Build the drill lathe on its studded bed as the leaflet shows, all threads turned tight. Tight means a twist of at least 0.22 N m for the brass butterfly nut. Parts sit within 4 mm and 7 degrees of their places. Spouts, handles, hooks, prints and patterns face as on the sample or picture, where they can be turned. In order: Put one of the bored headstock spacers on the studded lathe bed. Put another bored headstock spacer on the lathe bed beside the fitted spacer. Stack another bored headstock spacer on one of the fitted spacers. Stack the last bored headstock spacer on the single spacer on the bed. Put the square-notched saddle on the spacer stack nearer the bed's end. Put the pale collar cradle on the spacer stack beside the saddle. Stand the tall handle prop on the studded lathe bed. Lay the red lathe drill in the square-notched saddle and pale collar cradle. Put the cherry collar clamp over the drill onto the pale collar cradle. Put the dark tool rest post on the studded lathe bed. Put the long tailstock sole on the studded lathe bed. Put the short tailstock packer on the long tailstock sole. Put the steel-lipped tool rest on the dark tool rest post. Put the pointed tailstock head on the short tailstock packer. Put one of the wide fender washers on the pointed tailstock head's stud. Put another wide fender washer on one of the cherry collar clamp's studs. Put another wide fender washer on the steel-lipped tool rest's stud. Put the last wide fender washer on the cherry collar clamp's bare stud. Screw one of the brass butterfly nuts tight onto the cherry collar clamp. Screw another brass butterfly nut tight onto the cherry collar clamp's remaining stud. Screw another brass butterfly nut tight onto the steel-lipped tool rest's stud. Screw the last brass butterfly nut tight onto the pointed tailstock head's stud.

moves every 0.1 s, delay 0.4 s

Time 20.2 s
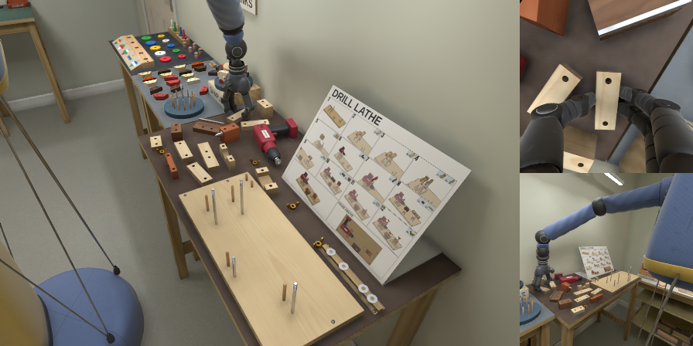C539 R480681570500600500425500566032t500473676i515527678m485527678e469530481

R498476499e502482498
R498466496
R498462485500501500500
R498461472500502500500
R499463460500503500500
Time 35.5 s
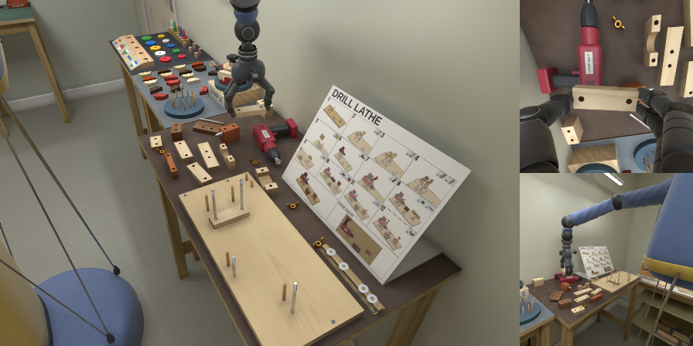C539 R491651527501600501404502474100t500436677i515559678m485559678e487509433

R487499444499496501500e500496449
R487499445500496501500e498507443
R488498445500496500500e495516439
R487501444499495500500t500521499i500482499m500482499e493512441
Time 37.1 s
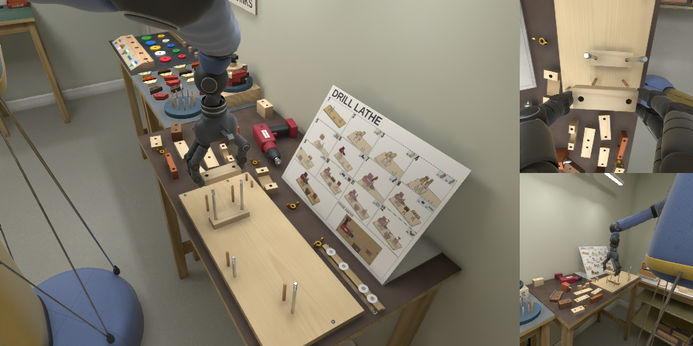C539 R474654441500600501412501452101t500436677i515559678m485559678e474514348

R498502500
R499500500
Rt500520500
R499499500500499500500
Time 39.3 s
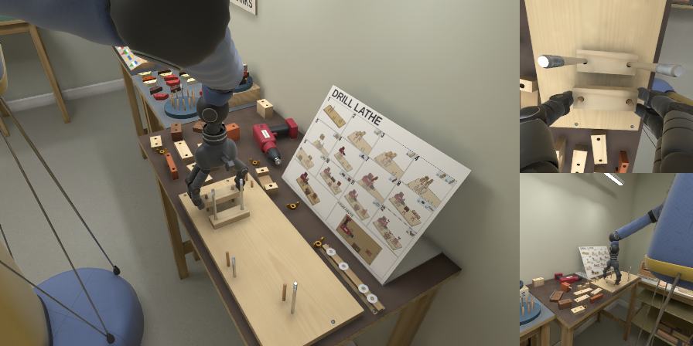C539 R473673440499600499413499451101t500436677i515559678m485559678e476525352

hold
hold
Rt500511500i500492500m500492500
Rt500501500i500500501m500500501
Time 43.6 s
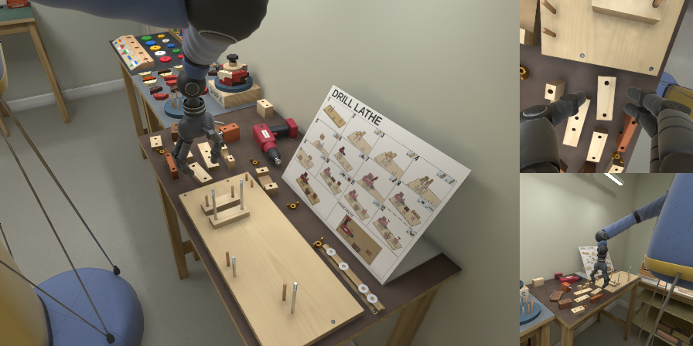C539 R456670475500600500419500442064t500455677i515542678m485541678e486530387

R499503501t500507499i500494499m500494499
Rt500502500i500499500m500499500
R499500500t500505499i500496499m500496499
Rt500499500i500502500m500502500
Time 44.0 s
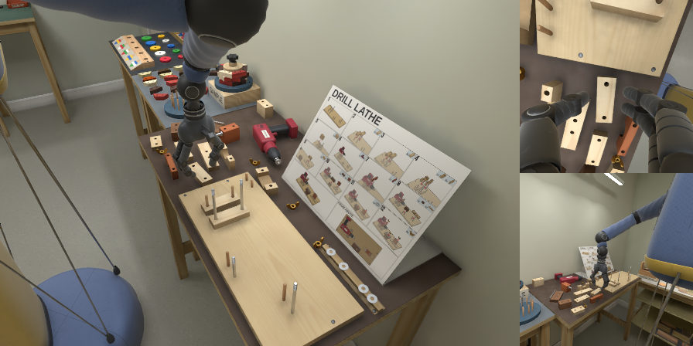C539 R456673475500600500419500442054t500460677i515537678m485537678e486531387

hold
hold
R498502500
R499506500501500499500
R499512500
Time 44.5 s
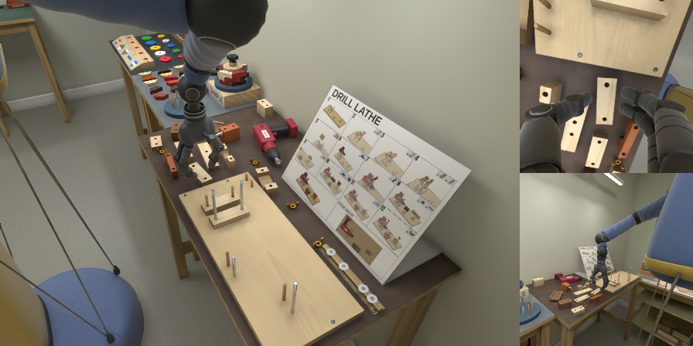C539 R456673475500600500419500442050t500463676i515535678m485535678e486532387

R499516500
R498514500e499508503
R499510500
hold
R499501500
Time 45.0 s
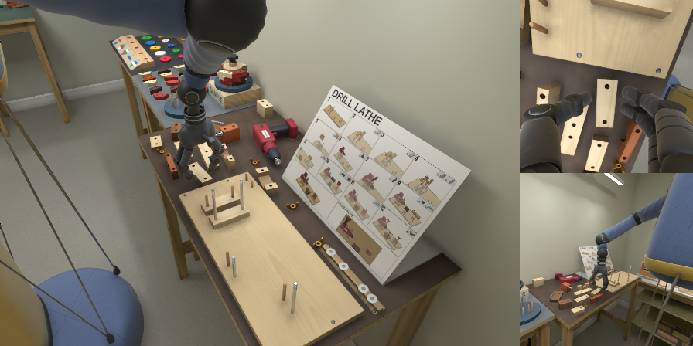C539 R456677475501600501419501442051t500463676i515536678m485536678e486535387

Rt500507500i500492500m500492500
Rt500511501i500489501m500489501
R499500501t500511501
Rt500502500i500498500m500498500
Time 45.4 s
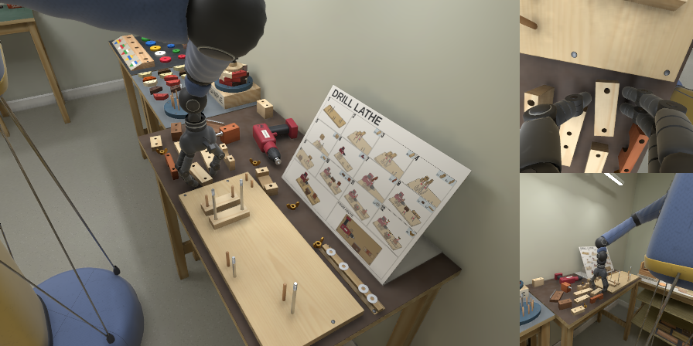C539 R456681475500600501419501442051t500463676i515536677m485536678e486536388

Rt500508497i500494498m500494498
Rt500516494i500487496m500487496
Rt500523491i500482494m500482494
Rt500521492
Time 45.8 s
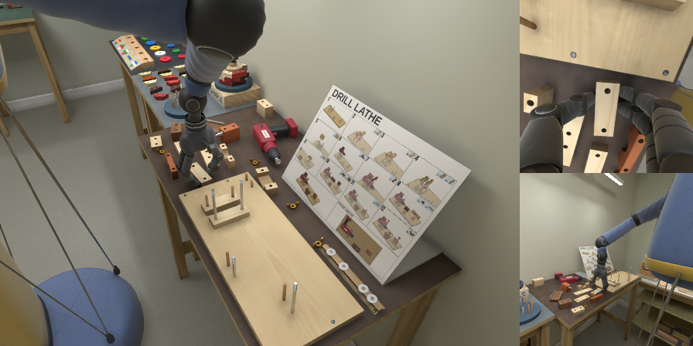C539 R456681475500600501419501442035t500471677i515529679m485529679e486536388

Rt500521492i500481495m500481495
hold
Ri500482495
hold
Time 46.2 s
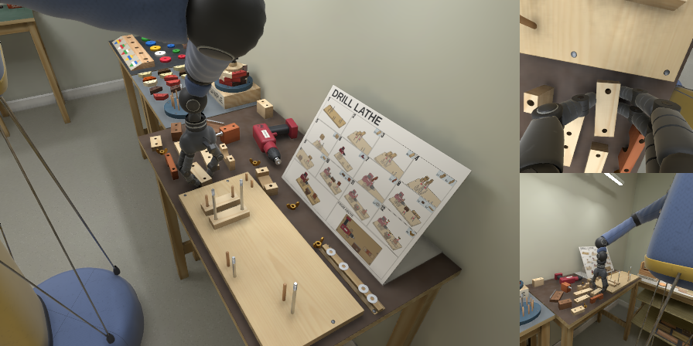C539 R456681475500600501419501442032t500474676i515528677m485528677e486536388

hold
R499495500
R499489500
R499477500
R500467499500498499500
R502461495500494500500
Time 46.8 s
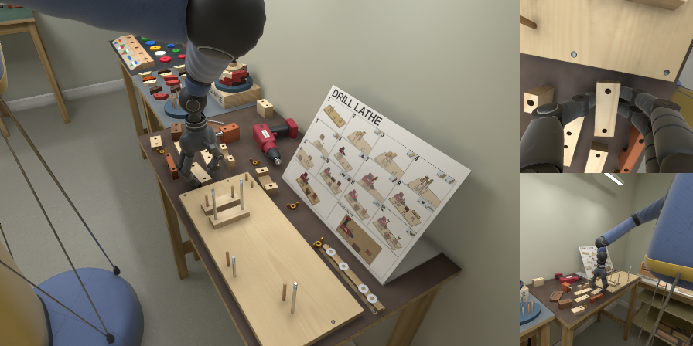C539 R456681475500600501419501442031t500474676i515528678m485527678e486536388

R505460490499490500500e500471482
R509460484499486500500
R512460481499482500500
R513461478499480500500
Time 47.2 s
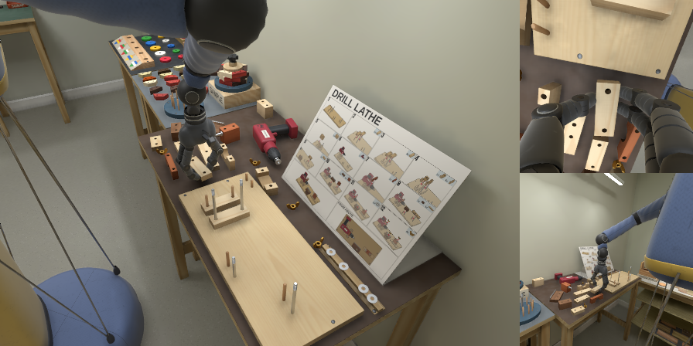C539 R456671474501600501420502440031t500474676i515528678m485527678e486529384

R513461478499480500500
R512461479500480500500e490475468
R513463480500480500500
R513468480499480500500
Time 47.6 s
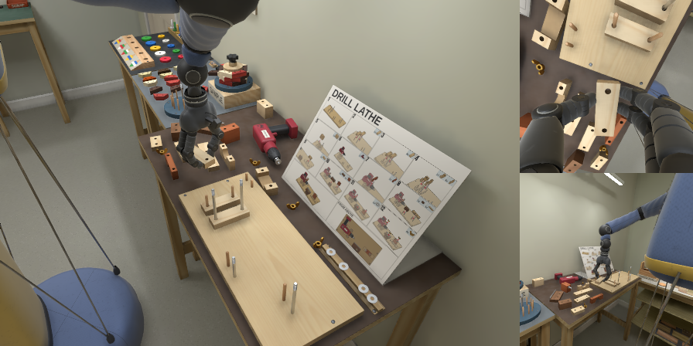C539 R462653466501600501438502422031t500474676i515528678m485527678e484517373

R512475479499480500500
R513484479499480500500
R513491479499480500500
R513496479499480500500e489497476
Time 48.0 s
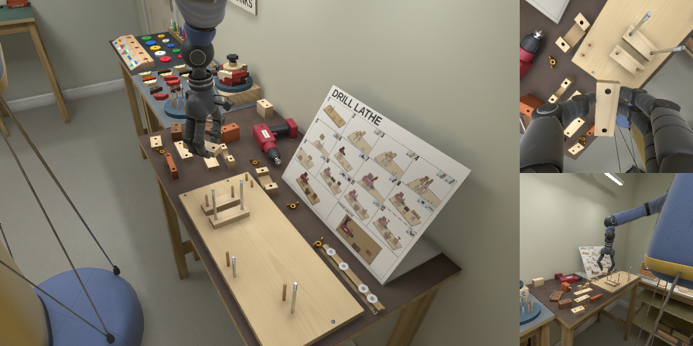C539 R468638457501600501463502407031t500474676i515528678m485527678e479508359

R513498479500480500500e488499477
R513499479500480500500e488500477
R512498478499480500500
R512499479499480500500
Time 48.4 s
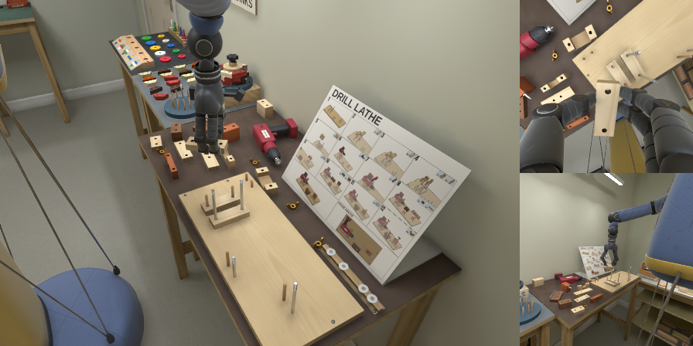C539 R473634449501600501488501401031t500474676i515528678m485527678e475505349

R512500480500481500500
R512501481500482499500
R511504482500483499500
R508508486500486500500
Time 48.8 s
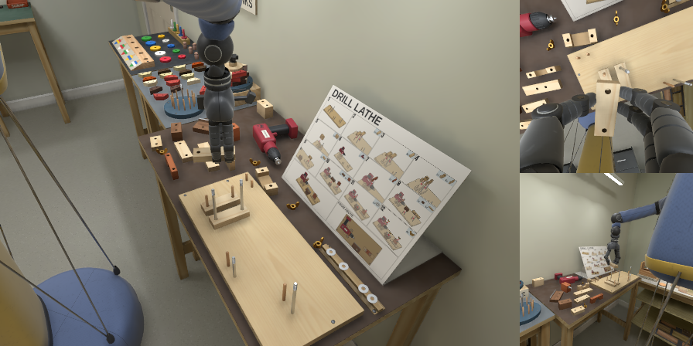C539 R480634439500600501521501402031t500474676i515528678m485527678e470505340

R504511490500491500500
R502512495500495499500
R500511499e501503502
R499508500
